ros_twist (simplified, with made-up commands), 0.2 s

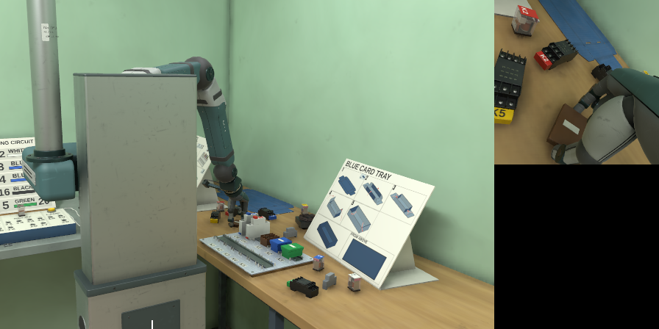R 375 -527 14, 6 3 -100, 40 -91 0, 33, tips 15 13 124, 15 79 125, 6 44 70. Base. Camera -1122 359 556, 84 -52 -19, -52 -85 2

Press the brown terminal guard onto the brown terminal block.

twist: {linear: {x: 0.000, y: 0.000, z: 0.000}, angular: {x: 0.00, y: 0.00, z: 0.00}}
gripper: {position: 0.018}
thumb: {thumb_x: 0.000, thumb_y: 0.000, thumb_z: 0.000}
index: {index_x: 0.000, index_y: 0.000, index_z: 0.000}
middle: {middle_x: 0.000, middle_y: 0.000, middle_z: 0.000}
cmd_vel: {linear: {x: 0.000, y: 0.000}, angular: {z: 0.00}}
